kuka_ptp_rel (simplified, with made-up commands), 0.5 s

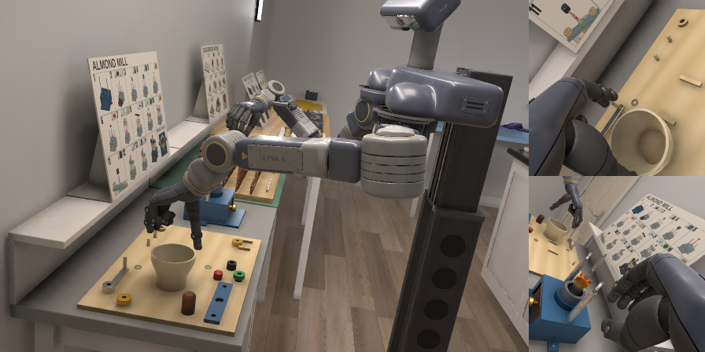R joints 58 48 -28 84 98 -102 -58, 471 -282 217, 22 48 -85, 31 79 53, 20, tips 15 30 124, 21 64 125, 4 64 125, -12 65 122, -28 67 109. L joints 75 94 -99 98 95 -43 -4, 502 312 123, 0 0 -100, -90 43 0, 96, tips 15 12 123, 24 -106 124, 6 -106 125, -10 -40 66, -21 -39 60. Torso joints 589. Base. Camera 272 1210 549, 7 -95 -29, -99 -11 13

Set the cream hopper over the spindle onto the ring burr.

R: GRIP(19.7)
L: PTP_REL {A1 -0.51, A2 -2.31, A3 -2.27, A4 -0.51, A5 -3.21, A6 1.91, A7 1.14}
